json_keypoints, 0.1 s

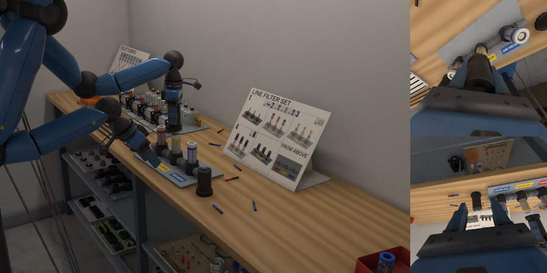R 353 -220 166, 57 0 -82, 0 100 0, 53. L 583 10 191, 0 1 -100, -68 -73 -1, 47. Base. Camera -237 -1327 711, 55 76 -35, 81 -58 0
{"right": {"points": [284.2, -219.7, 264.3, 352.9, -256.1, 165.9, 352.8, -183.3, 165.9]}, "left": {"points": [582.8, 8.9, 310.9, 559.7, -14.7, 190.7, 605.7, 34.5, 191.1]}, "base": [0.0, 0.0, 0.000]}

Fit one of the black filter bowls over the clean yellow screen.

{"right": {"points": [284.1, -219.3, 264.4, 352.9, -255.7, 166.0, 352.7, -182.8, 165.9]}, "left": {"points": [580.2, -0.4, 303.3, 564.2, -22.7, 183.1, 597.6, 22.9, 183.5]}, "base": [-0.1, 0.0, 0.000]}
